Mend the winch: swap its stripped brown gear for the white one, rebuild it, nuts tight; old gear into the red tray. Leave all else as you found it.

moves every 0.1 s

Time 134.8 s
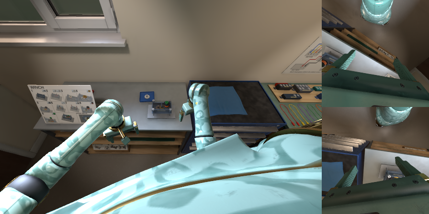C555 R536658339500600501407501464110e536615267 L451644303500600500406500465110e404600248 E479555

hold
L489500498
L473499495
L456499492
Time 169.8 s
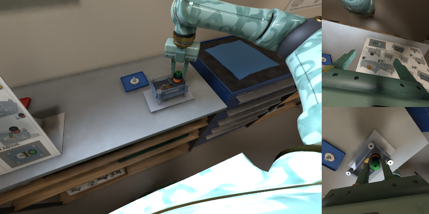C555 R511586348500600500594500465034e578539323 L387550271500600499406500465110e362517206 E479555

R501499500500560500500
R500499500500560500500
R500500500499560500500
R500500499499560500500
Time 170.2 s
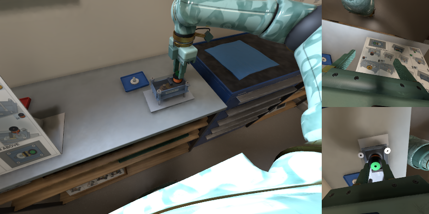C555 R511587348500600500531500405034e578533322 L387550271500600499406500465110e362517206 E479555

R500499499500560500500
R500499499500560500500
R500499499500560500500
R500499500500560500500
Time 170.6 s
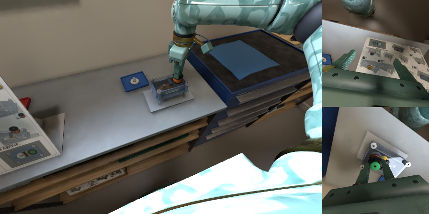C555 R511586348500600500446500416034e578528322 L387550271500600499406500465110e362517206 E479555

R500499500500560500500
R500499500500560500500
R500499499500560500500
R501499499500560501500
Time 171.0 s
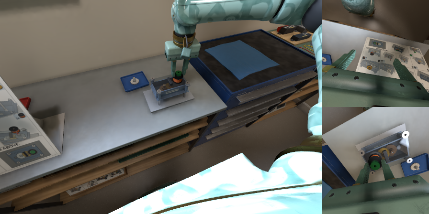C555 R511586348500600500402500479034e577522321 L387550271500600499406500465110e362517206 E479555

R501500499500560501500
R500500500500560500500
R500499500500560500500
R500499500500556500500
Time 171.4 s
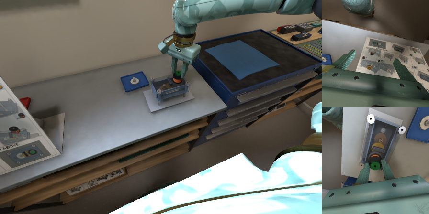C555 R511587348500600500429500571034e576515320 L387550271500600499406500465110e362517206 E479555

R500499499500535500500
R500499499500513500500
hold
hold
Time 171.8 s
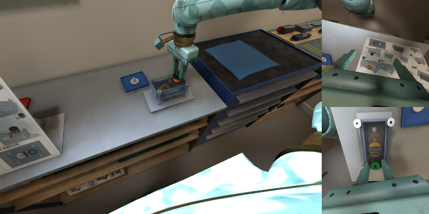C555 R511586348500600500446500584034e574513319 L387550271500600499406500465110e362517206 E479555

R500499500500475500483
R500500500500450501500
R501500500500440501500
R501500500500440500500
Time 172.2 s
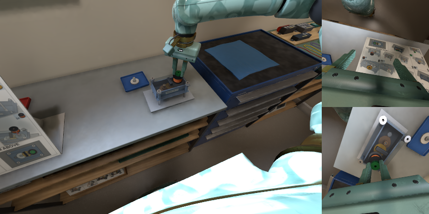C555 R511586348499600500409500541023e576518320 L387550271500600499406500465110e362517206 E479555

R501500500500440500492
R500500500500440500500
R500500500501439500500
R500500500501440500500
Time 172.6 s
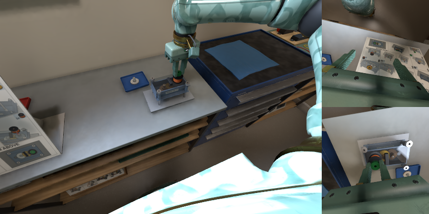C555 R511586348500600500417500445023e578524321 L387550271500600499406500465110e362517206 E479555

R500500500500440500500
R500500500500440500500
R500500500501440501500
R500500500500440501500
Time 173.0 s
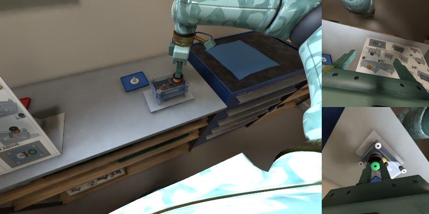C555 R511586348500600500479500402023e578531322 L387550271500600499406500465110e362517206 E479555

R500500500500439500500
R500500499501439500500
R500500499500440501500
R500500499500440500500
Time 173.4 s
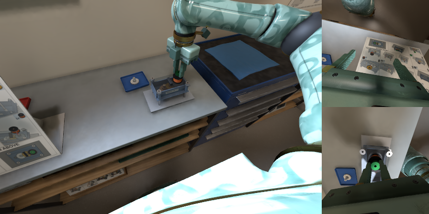C555 R511586348500600500572500430023e578537322 L387550271500600499406500465110e362517206 E479555

R500500499501440500500
R500500499500440501500
R500500499500440500500
R500500499500440500500
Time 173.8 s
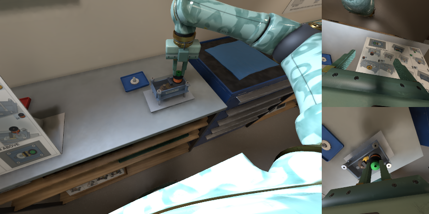C555 R511586348500600500599500512023e578542323 L387550271500600499406500465110e362517206 E479555

R500500499500440501500
R500500499500440501500
R500500499500439500500
R500500499500439501500
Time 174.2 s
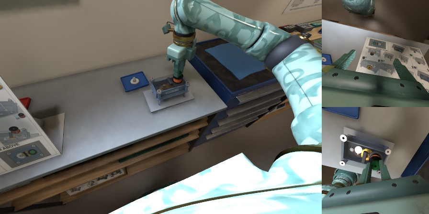C555 R511586348500600500553500585023e576549323 L387550271500600499406500465110e362517206 E479555

R501500499500440501500
R501500499500444500500
R501500499500465500500
R501500499500487501500
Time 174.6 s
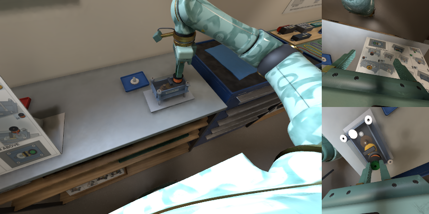C555 R511586348500600500491500600023e575554322 L387550271500600499406500465110e362517206 E479555

hold
hold
R501500499500525500511
R501500499500550500500
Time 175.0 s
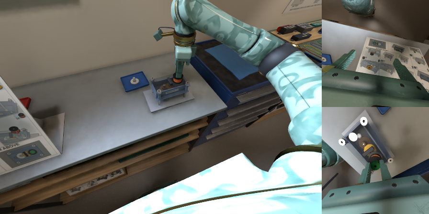C555 R511586348500600500513500599034e575553322 L387550271500600499406500465110e362517206 E479555

R501500500499561500500
R500499500499561500500
R500499500500560500500
R500499500500560500500
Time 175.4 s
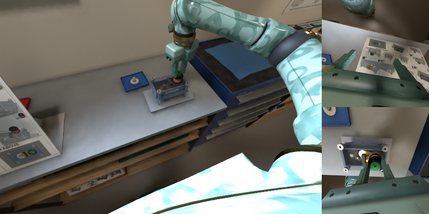C555 R511586348500600500586500551034e577546323 L387550271500600499406500465110e362517206 E479555

R500499499500560500500e502488500
R500499499500560500500
R500499499500560500500
R500499500500560500500
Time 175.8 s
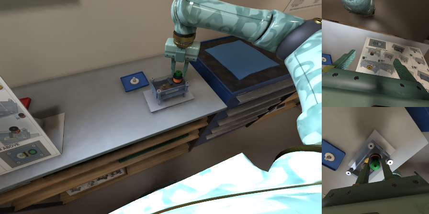C555 R511586348500600500597500476034e578540323 L387550271500600499406500465110e362517207 E479555

R501500500500560500500
R501500500500560500500
R500499499500560500500
R500499499499560500500
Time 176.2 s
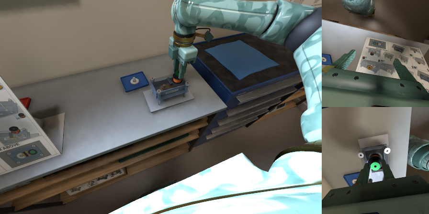C555 R511586348500600500532500405034e578534322 L387550271500600499406500465110e362517207 E479555

R500499499499560500500
R500499500500560500500
R500499500500560500500
R501500500500556500500
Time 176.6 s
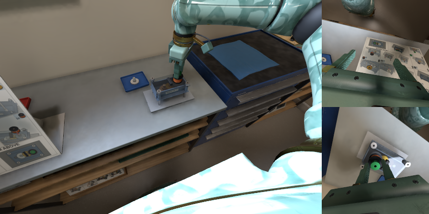C555 R511586348500600500446500416034e578528322 L387550271500600499406500465110e362517207 E479555

R501500500500536500500
R500499499
hold
hold
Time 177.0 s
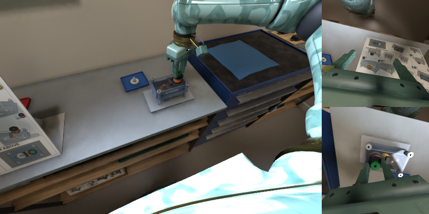C555 R511586348500600500430500429034e578526322 L387550271500600499406500465110e362517206 E479555

R500500500500475500483
R500500500500450500500
R500500500500440500500
R500500500500440500500
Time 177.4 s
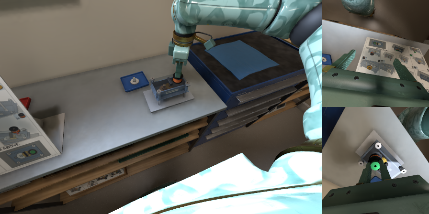C555 R511586348500600500480500402023e578530322 L387550271500600499406500465110e362517206 E479555

R500500500500440500492
R500500500500440501500
R500500500500440501500
R500500500501440500500
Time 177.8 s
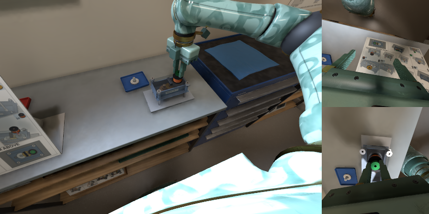C555 R511586348500600500572500430023e578536323 L387550271500600499406500465110e362517207 E479555

R500500500501440500500
R500500500500440501500
R500500500500440501500
R500500500501440501500
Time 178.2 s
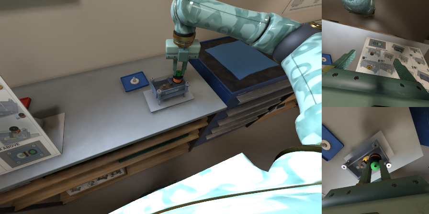C555 R511586348500600500599500512023e577542323 L387550271500600499406500465110e362517207 E479555

R500499500501440501500
R500499500500440501500
R500499500500439501500
R500498500501440501500
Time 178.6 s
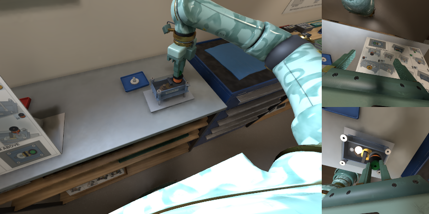C555 R511586348500600500553500585023e576548323 L387550271500600499406500465110e362517207 E479555

R500498499500440500500
R500499499500444500500
R500500500500465500500
R500500499500487500500
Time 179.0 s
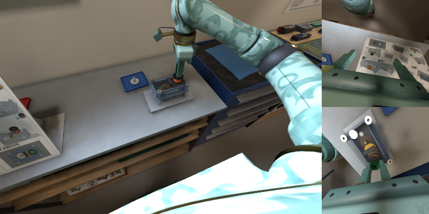C555 R511585348500600500491500600023e575554322 L387550271500600499406500465110e362517206 E479555

R500499499
hold
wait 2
R500496500
R502493500500503500500
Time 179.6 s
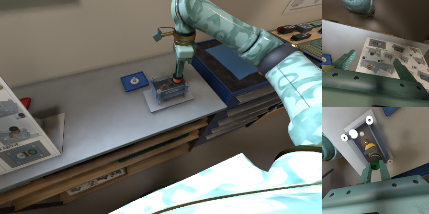C555 R511585348500600500491500600023e574553323 L387550271500600499406500465110e362517206 E479555

R512490501500520500500
R523490502500538500500
R535497504500549500500
R542507506500553500500
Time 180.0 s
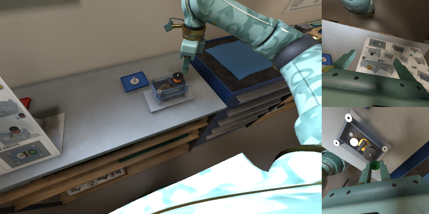C555 R517582349500600500528500596023e583547320 L387550271500600499406500465110e362517207 E479555

R543516506499556500500
R541522506499558500500
R537527505500559500500
R533531504500559499500
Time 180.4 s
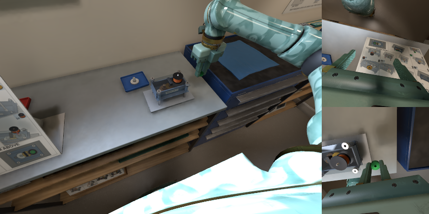C555 R537591352499600500595501532023e596547312 L387550271500600499406500465110e362517206 E479555

R527536503500558499500
R521540503500558500500
R514539502500557500500
R508536501500555500500
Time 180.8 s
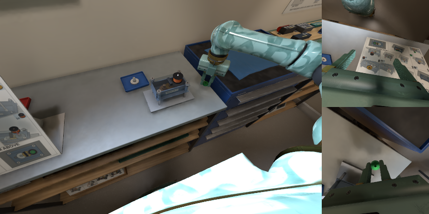C555 R546608353499600499586500449023e602550307 L387550271500600499406500465110e362517206 E479555

R503529500501551500500
R501521499500546500500
R500510499500528500500
R500503500500510500500
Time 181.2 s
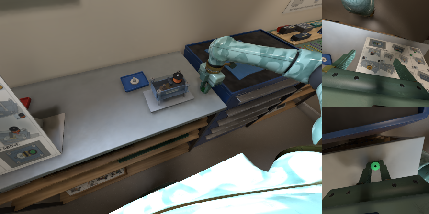C555 R547617354499600500539500408023e602552307 L387550271500600500406500465110e362517207 E479555

hold
hold
R500500500500500500500
hold
hold
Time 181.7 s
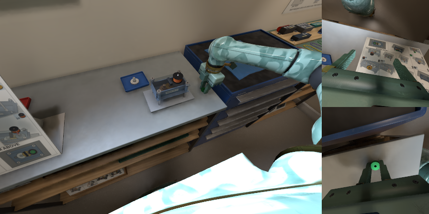C555 R547617354499600500537500407023e602552307 L387550271500600499406500465110e362517207 E479555

hold
R500500500500500500500
hold
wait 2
R500500500500499500533
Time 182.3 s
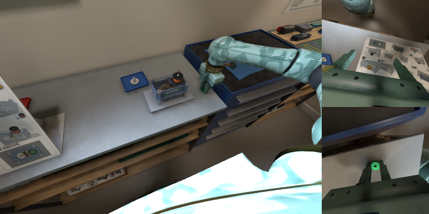C555 R547617354499600500536500407023e602552307 L387550271500600499406500465110e362517207 E479555

hold
hold
hold
R500497499
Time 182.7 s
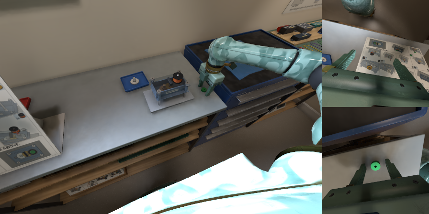C555 R547617354499600500537500407056e602552307 L387550271500600499406500465110e362517206 E479555

R500490499500498500500
R499479499
R495464499
R489452498
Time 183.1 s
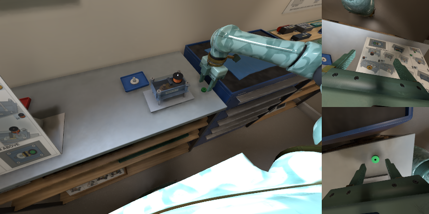C555 R546608353499600500538500408056e602550307 L387550271500600499406500465110e362517206 E479555

R479448496
R469451495500501500500
R460458494
R453465493
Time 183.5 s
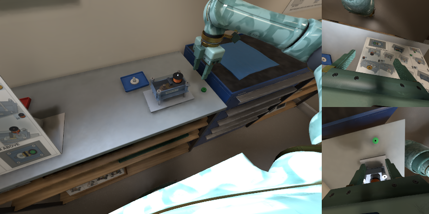C555 R534588351499600501538501407056e595543313 L387550271500600499406500465110e362517207 E479555

R448475492
R449486492
R460501494499501500500
R475510496
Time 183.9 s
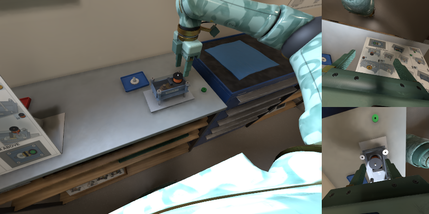C555 R513583349500600500537500407056e580539322 L387550271500600499406500465110e362517207 E479555

R489509498
R497504499
R500501499
hold
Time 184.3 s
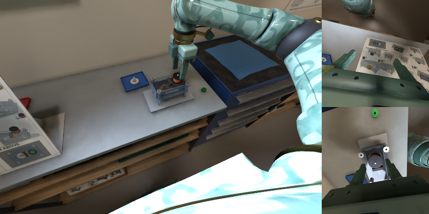C555 R511585348500600500537500407056e578540323 L387550271500600499406500465110e362517207 E479555

hold
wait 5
R500510499
R500520499
R501516499
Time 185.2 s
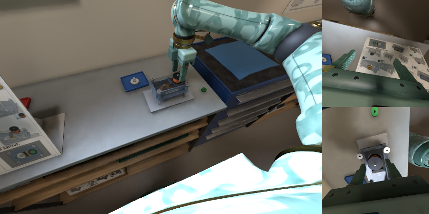C555 R511589348500600499537500407056e578543323 L387550271500600499406500465110e362517207 E479555

R501505500501500500500
hold
hold
R500499500500500500482
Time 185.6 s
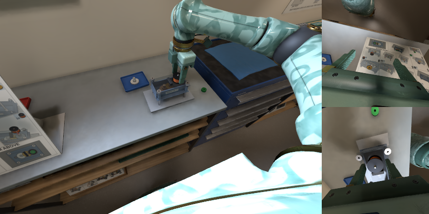C555 R511590348500600500537500407056e578543323 L387550271500600499406500465110e362517207 E479555

hold
R500500499
hold
R501496499500500500493
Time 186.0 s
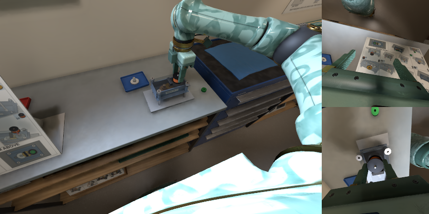C555 R511590348500600500537500407043e578543323 L387550271500600499406500465110e362517206 E479555

R500480499500500500504
R504465498
R525470490
R547488481
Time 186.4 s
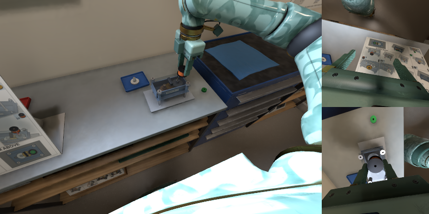C555 R518580345499600501537501407043e582537321 L387550271500600499406500465110e362517206 E479555

R558509478
R558525478499499499500
R551540480
R543549483
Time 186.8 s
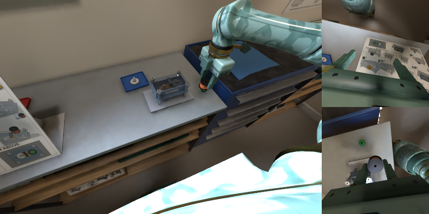C555 R540592337500600500538500407043e603542307 L387550271500600499406500465110e362517207 E479555

R530554488
R518553493500499500500
R508541497
R502525499
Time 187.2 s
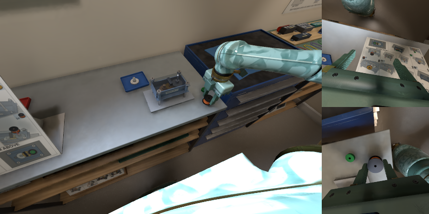C555 R547612334500600500538500408043e610547300 L387550271500600499406500465110e362517206 E479555

R500511499
hold
hold
hold
R500500500
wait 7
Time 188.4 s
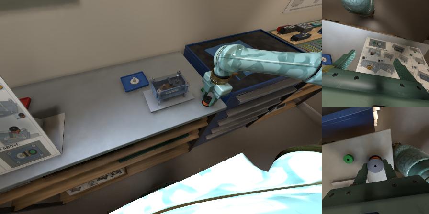C555 R547614334500600500538500408043e609548300 L387550271500600499406500465110e362517207 E479555

R500500500500500500513
hold
hold
hold
R500497499
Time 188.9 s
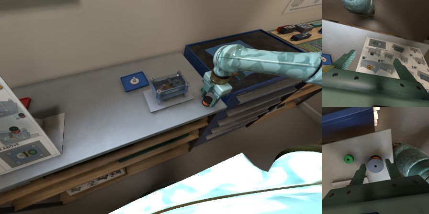C555 R547614334500600500538500408056e609548300 L387550271500600499406500465110e362517207 E479555

R500490499
R499479499500506500500
R495462499500527500500
R487449499500548500500
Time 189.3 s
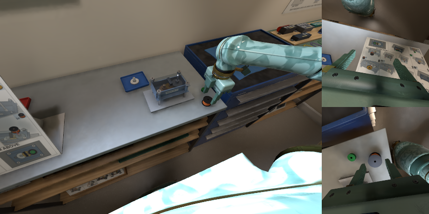C555 R546605334500600500522500403056e609546300 L387550271500600499406500465110e362517206 E479555

R474447498500556500500
R462454496499558500500
R450465496499559500500
R442475495499560500500
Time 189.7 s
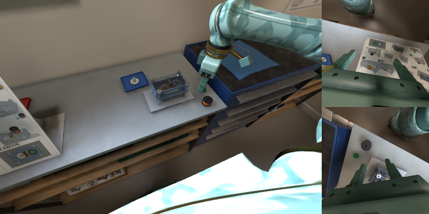C555 R531585333500600500442500419056e599539310 L387550271500600499406500465110e362517207 E479555

R438486494500560500500
R437495494500560500500
R438504494500560500500
R442511494500560501500
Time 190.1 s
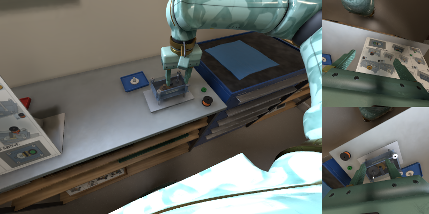C555 R508582331501600500401501483056e576529323 L387550271500600499406500465110e362517207 E479555

R456515496500560501500
R473515498500556501500
R488510499501536502500
R496504499
